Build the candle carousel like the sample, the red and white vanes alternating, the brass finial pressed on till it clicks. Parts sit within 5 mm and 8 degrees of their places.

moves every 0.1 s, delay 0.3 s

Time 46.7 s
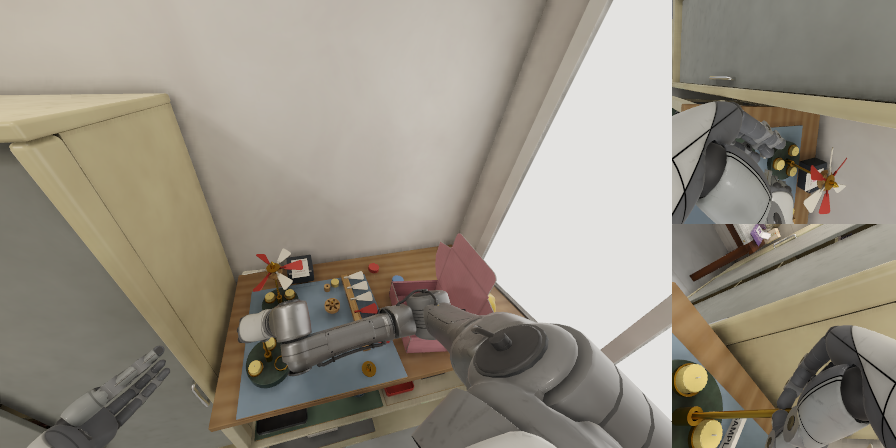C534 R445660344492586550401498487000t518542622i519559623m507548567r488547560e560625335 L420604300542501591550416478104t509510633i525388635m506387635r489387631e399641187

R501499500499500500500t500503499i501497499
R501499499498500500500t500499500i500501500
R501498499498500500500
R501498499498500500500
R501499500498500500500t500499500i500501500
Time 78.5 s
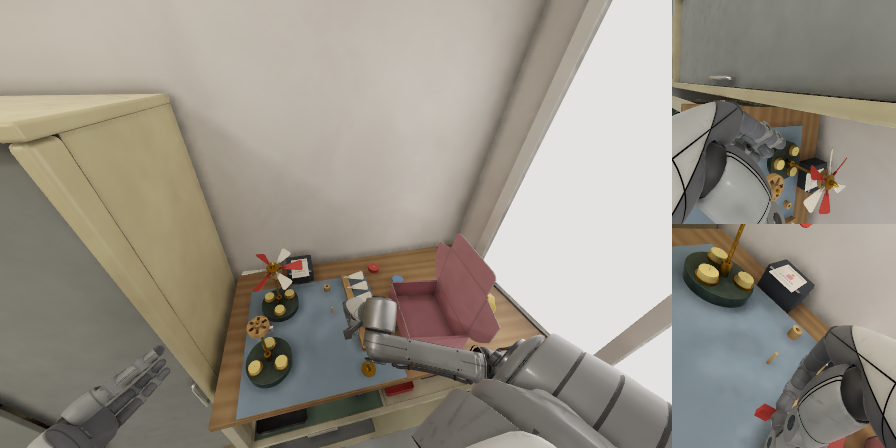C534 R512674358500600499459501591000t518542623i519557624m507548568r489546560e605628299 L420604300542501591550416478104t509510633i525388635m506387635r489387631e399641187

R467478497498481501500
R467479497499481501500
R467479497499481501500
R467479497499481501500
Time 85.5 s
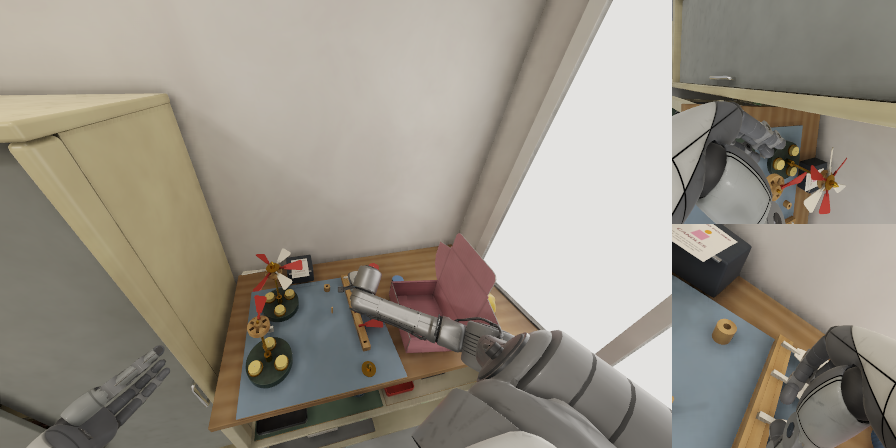C534 R519689401500600499490501600007t517534623i518568624m507546580r489544571e587630315 L420604300542501591550416478104t509510633i525388635m506387635r489387631e399641187

hold
hold
R500507499
R500513499
R500514499
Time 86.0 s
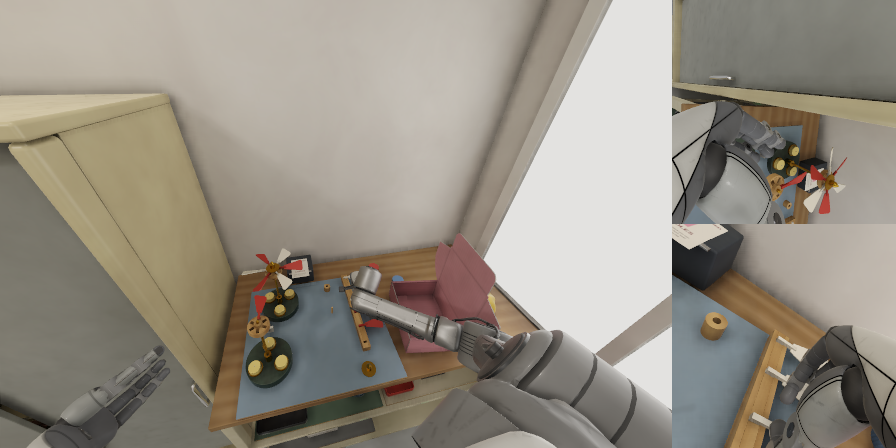C534 R521691403500600500492500600007t517534623i518568624m507546580r489544571e585631316 L420604300542501591550416478104t509510633i525388635m506387635r489387631e399641187

R500511499
R500506498
hold
hold
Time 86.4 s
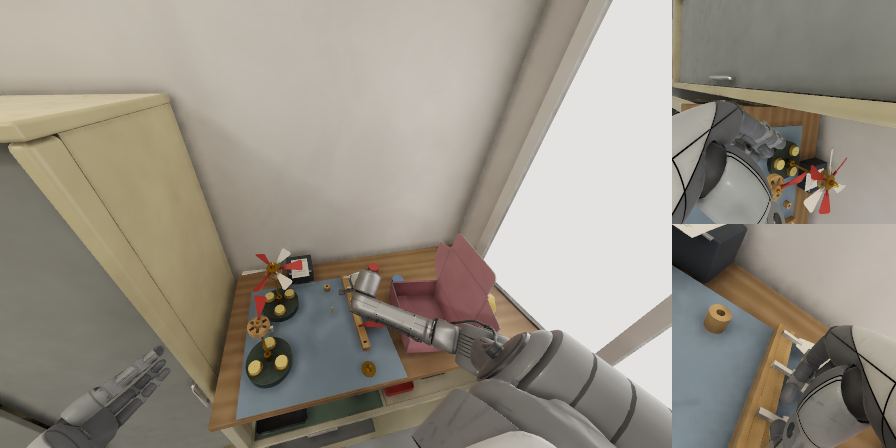C534 R521696403501600500491500600007t517534623i518568624m507546580r489544571e584632315 L420604300542501591550416478104t509510633i525388635m506387635r489387631e399641187

hold
Rt501504500i500496500
Rt501506500i500494500
Rt501506500
Rt501506500i501494500
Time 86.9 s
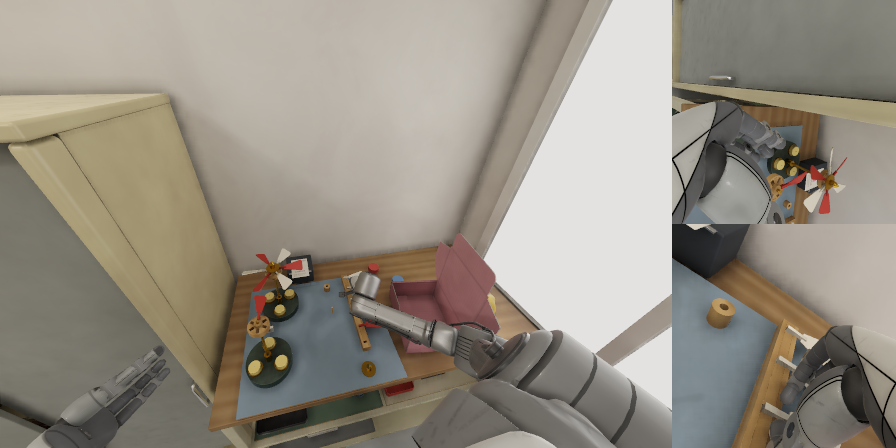C534 R520698403500600500492500600007t517534623i518568624m507546580r489544571e583633314 L420604300542501591550416478104t509510633i525388635m506387635r489387631e399641187

Rt501506500i501494500
Rt501506499i501494499
Rt500502499i500498498
Rt501504498i501495497m500501499r500500499
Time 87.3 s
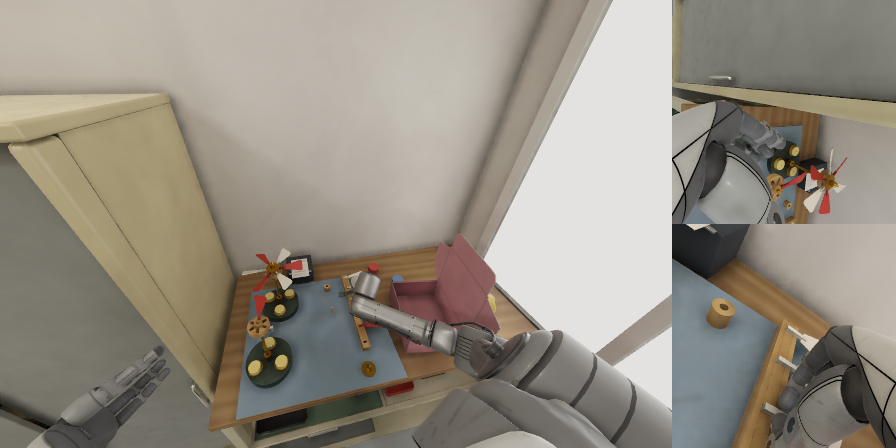C534 R520698403500600500492500600000t518540623i519562625m507546580r489544571e583633314 L420604300542501591550416478104t509510633i525388635m506387635r489387631e399641187

Rt501505498m500500497r500500497
Rm500500496
Rt500506498i500495498r500500497
R500497499t501507497i501494497m500500497r500500497
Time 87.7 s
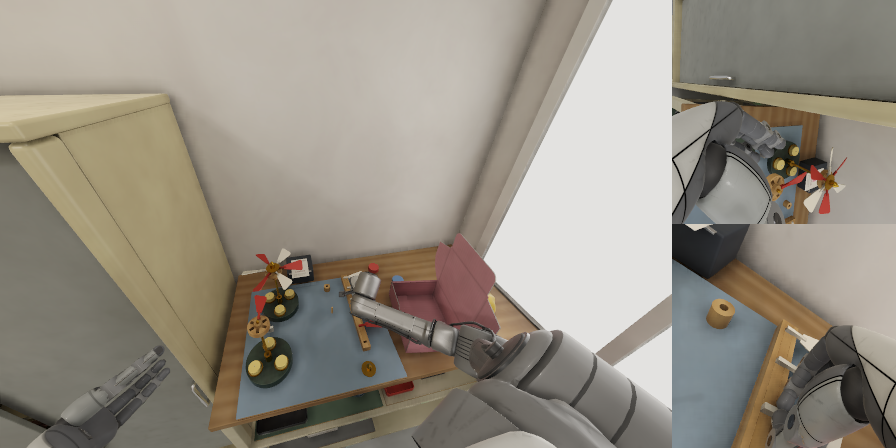C534 R520698403500600500491500600000t518543622i519559624m507547580r489544571e583633314 L420604300542501591550416478104t509510633i525388635m506387635r489387631e399641187

R500493499t501507497m500500497r500500497
R500487500
R501483499t501508497i501492496m500500497r500501497
R497479496
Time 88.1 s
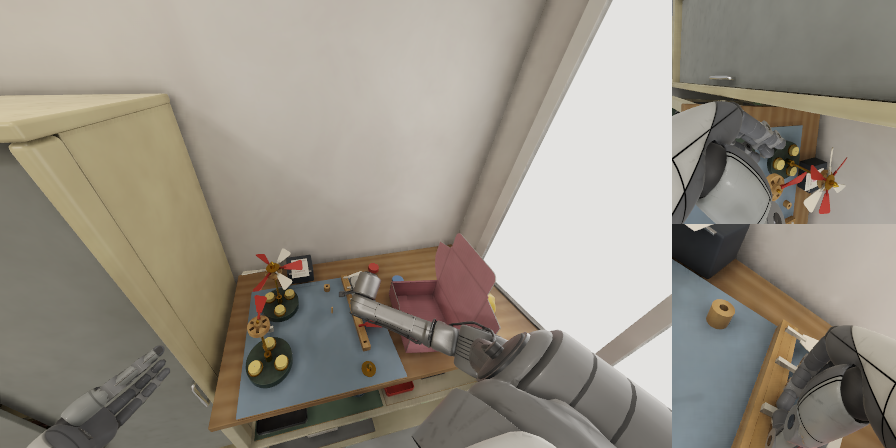C534 R520697403500600500491500600000t518543622i519559624m507547576r489544567e583633314 L420604300542501591550416478104t509510633i525388635m506387635r489387631e399641187

R490474491500499500500t501508497m500500497r500501497e505494505
R481469485500497501500
R473468479499494501500t501508497m500501497r500501498
R467468474499492500500
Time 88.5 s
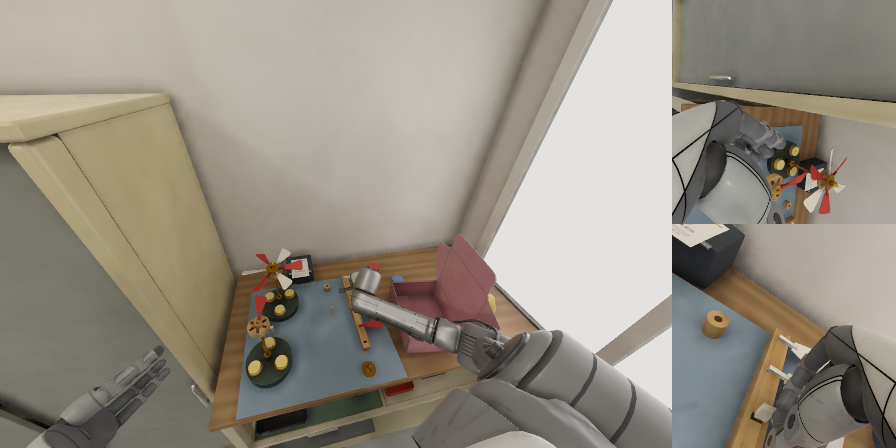C534 R520691403500600500491500600000t518543622i519559624m507547572r489545564e585631315 L420604300542501591550416478104t509510633i525388635m506387635r489387631e399641187

R464470472498491500500
R463471471498491500500
R463472471498491501500t501508496m500501499r500501499e487498511
R463474471498491501500
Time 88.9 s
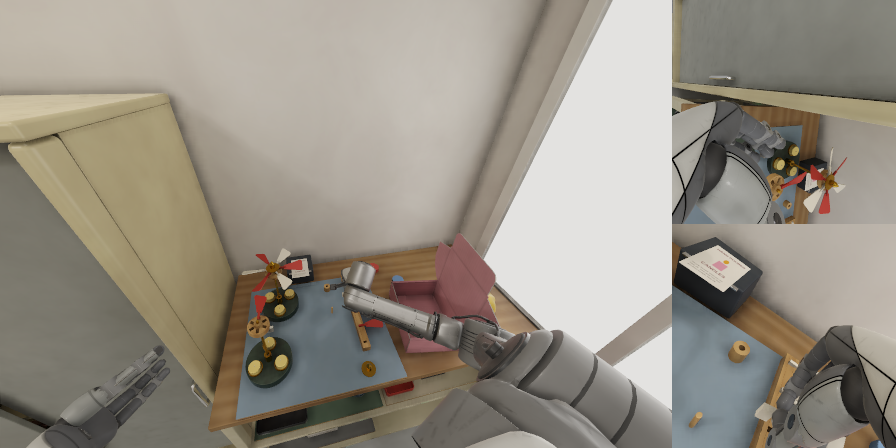C534 R509678395500600500484500599000t518543623i519559624m507548569r489546561e585630317 L420604300542501591550416478104t509510633i525388635m506387635r489387631e399641187

R462474471498490501500
R462474471498490500500
R462475470499491500500
R462475470499491501500
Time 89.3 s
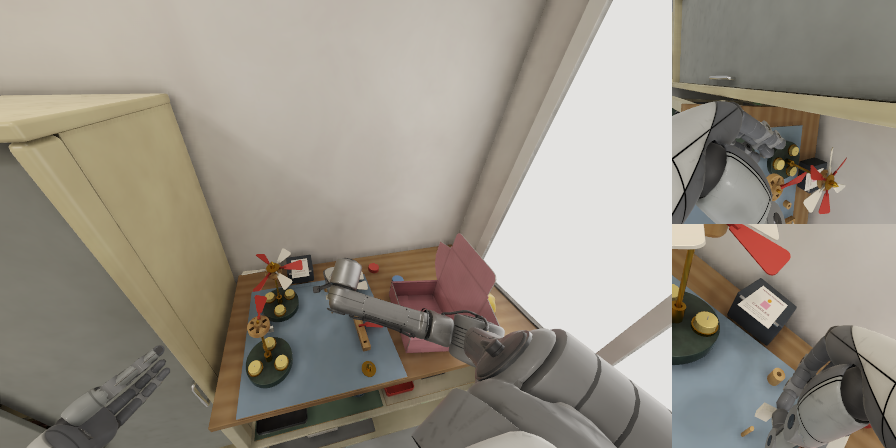C534 R494667383499600498471502596000t518543622i519559624m507549568r489547560e581630320 L420604300542501591550416478104t509510633i525388635m506387635r489387631e399641187

R462476470498491501500e471499513
R462476470498491501500e469497513
R462477470498491500500
R463479471498492500500
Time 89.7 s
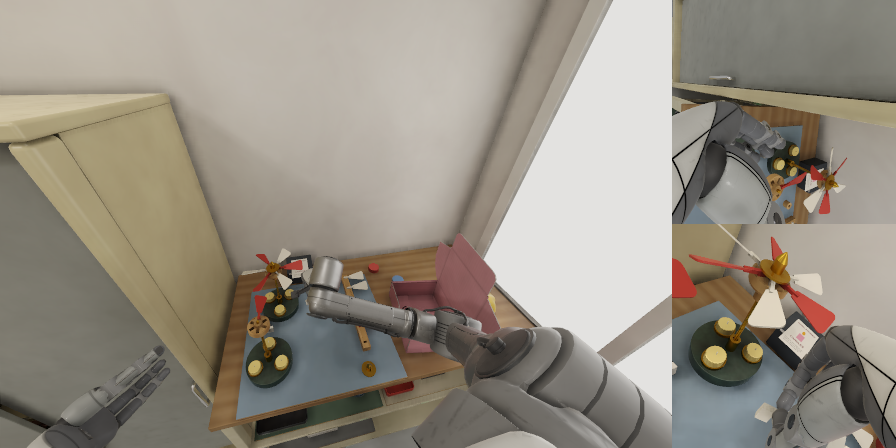C534 R478656371499600496458503591000t518543622i519559624m507549568r489547560e570631324 L420604300542501591550416478104t509510633i525388635m506387635r489387631e399641187

R464481472499493501500
R469485475499495501500
R478492481
R487497488
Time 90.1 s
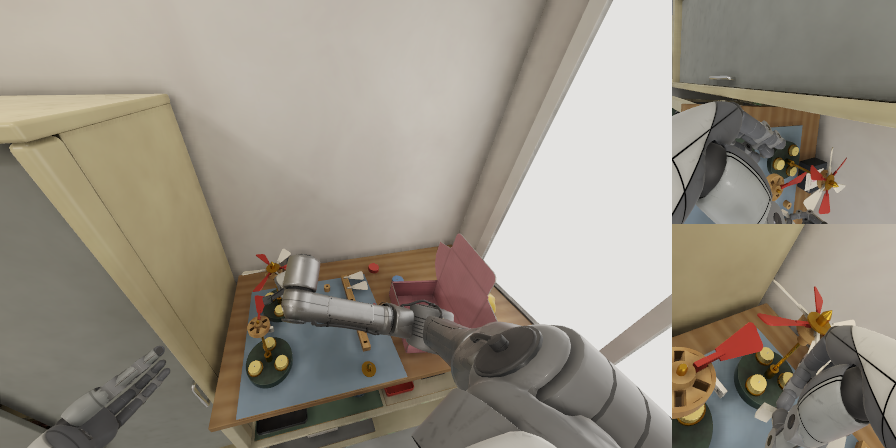C534 R461647358499600494447505585000t518543622i519559624m507549568r489547560e556630329 L420604300542501591550416478104t509510633i525388635m506387635r489387631e399641187

hold
hold
hold
hold
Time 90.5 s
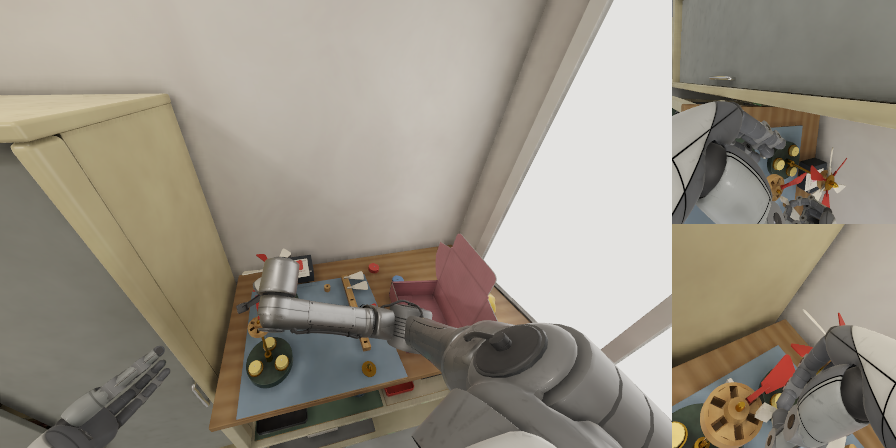C534 R451643350499600493444505582000t518543622i519559624m507549568r489547560e546631329 L420605300542501591550416478104t509510633i525388635m506387635r489387631e400641187

hold
R502499500
hold
hold
hold
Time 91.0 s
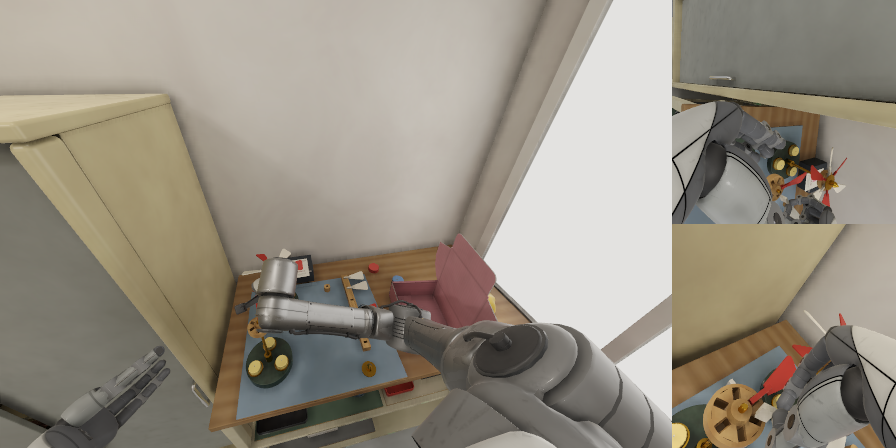C534 R451643350499600493444505582000t518543622i519559624m507549568r489547560e545631329 L420604300542501591550416478104t509510633i525388635m506387635r489387631e399641187

R501503499498498502500
R500507500496497504500t500508497
R501508500497498503500
R502507499t500508497
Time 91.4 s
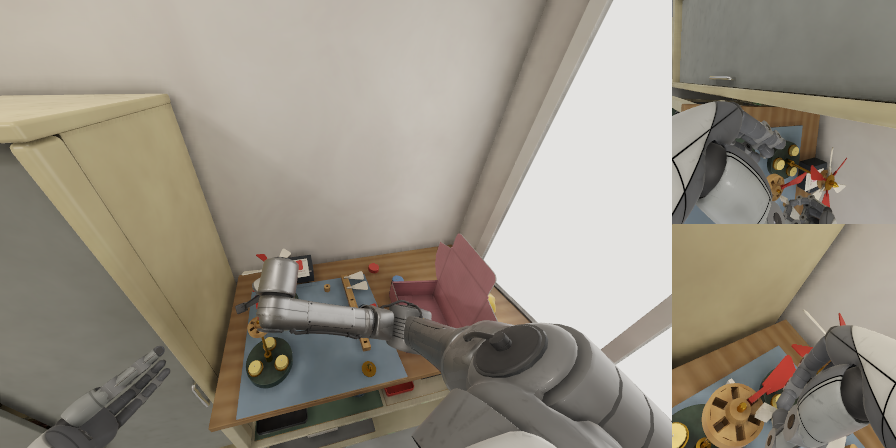C534 R451643350499600492443505582000t518543622i519559624m507549568r489547560e546631329 L420604300542501591550416478104t509510633i525388635m506387635r489387631e399641187

Rt500508497
Rt500508497
Rt500508496
Rt500509496
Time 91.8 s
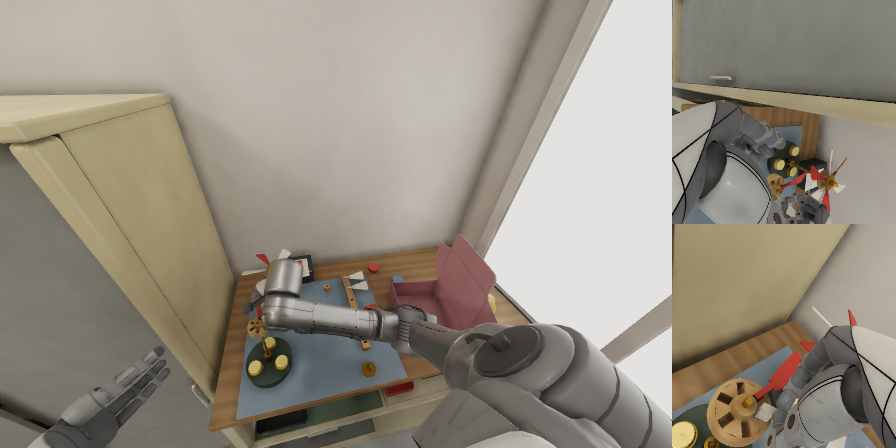C534 R451647350496599489441507581000t518543622i519559624m507549568r489547560e548632328 L420604300542501591550416478104t509510633i525388635m506387635r489387631e399641187

R501500500t500509496
R501503499t500508497
R501505499t500508497
R501505499t500508497
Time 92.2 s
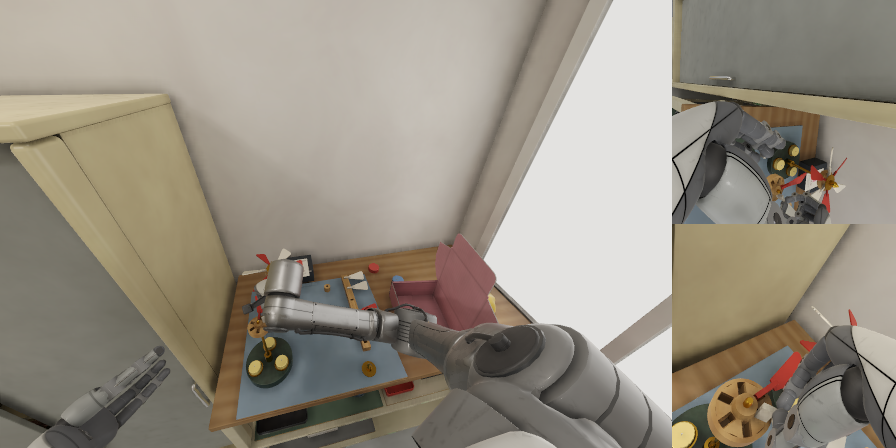C534 R451647350496599489441506581000t518543622i519559624m507549568r489547560e549632327 L420604300542501591550416478104t509510633i525388635m506387635r489387631e399641187

R501504499500499500500t500508496
R500503500500494500500t500509496
R498501501500488500500t500509496e507491511
R497499502500484500500t500509496
